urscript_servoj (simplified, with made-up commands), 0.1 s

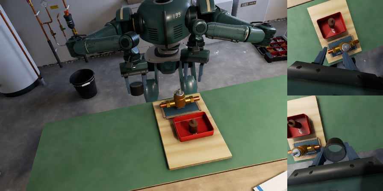R joints 96 40 -80 108 -96 96 -125, 474 -143 200, 27 0 -96, 22 -97 6, 57. L joints 87 38 -69 121 -101 98 57, 429 100 199, 34 -12 -93, -38 -93 -2, 50. Torso joints 332. Base. Camera 1154 -6 777, -73 -12 -67, -4 99 -14
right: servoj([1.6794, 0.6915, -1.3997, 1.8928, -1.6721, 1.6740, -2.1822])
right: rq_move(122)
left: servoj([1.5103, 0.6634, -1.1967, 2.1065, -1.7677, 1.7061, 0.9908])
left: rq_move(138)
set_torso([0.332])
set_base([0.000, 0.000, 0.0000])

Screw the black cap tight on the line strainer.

right: servoj([1.6950, 0.5424, -1.4239, 1.8574, -1.6622, 1.7168, -2.2274])
right: rq_move(150)
left: servoj([1.5112, 0.8216, -1.1566, 2.1497, -1.7198, 1.7435, 0.9521])
